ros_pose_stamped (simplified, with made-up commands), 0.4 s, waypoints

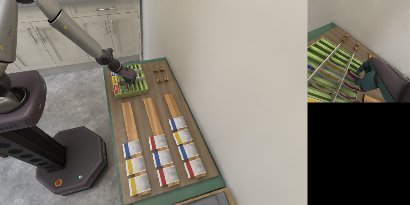R 572 129 98, -2 1 -100, 99 -10 -2, 1, tips 16 39 123, 17 64 125, 6 45 63, -10 43 56, -21 42 51. Base. Camera 519 -515 808, 18 54 -82, 96 -26 3
pose: {position: {x: 0.5715, y: 0.1294, z: 0.0985}, orientation: {x: -0.741, y: -0.671, z: 0.006, w: 0.010}}
gripper: {position: 0.0006}
thumb: {thumb_x: 0.0156, thumb_y: 0.0385, thumb_z: 0.1231}
index: {index_x: 0.0170, index_y: 0.0635, index_z: 0.1249}
middle: {middle_x: 0.0065, middle_y: 0.0448, middle_z: 0.0630}
ring: {ring_x: -0.0098, ring_y: 0.0428, ring_z: 0.0561}
little: {little_x: -0.0212, little_y: 0.0420, little_z: 0.0508}
base: {forward: 0.0000, left: 0.0000, turn_left: 0.000}

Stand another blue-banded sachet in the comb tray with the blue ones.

pose: {position: {x: 0.5723, y: 0.1283, z: 0.1241}, orientation: {x: -0.741, y: -0.671, z: 0.006, w: 0.010}}
gripper: {position: 0.0022}
thumb: {thumb_x: 0.0156, thumb_y: 0.0384, thumb_z: 0.1231}
index: {index_x: 0.0184, index_y: 0.0674, index_z: 0.1249}
middle: {middle_x: 0.0064, middle_y: 0.0448, middle_z: 0.0631}
ring: {ring_x: -0.0100, ring_y: 0.0426, ring_z: 0.0560}
little: {little_x: -0.0212, little_y: 0.0415, little_z: 0.0510}
base: {forward: -0.0002, left: -0.0001, turn_left: 0.000}
